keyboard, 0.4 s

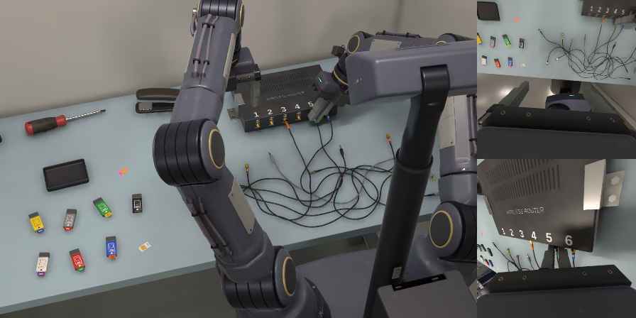R 171 1411 1375, -48 87 -12, 84 50 22, 7. L -43 1099 1102, 0 100 0, 97 0 24, 110. Camera 1446, -1 75 66, 100 1 0

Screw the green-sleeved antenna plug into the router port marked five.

R> a1 s1 i1 l6 z15 L> d1
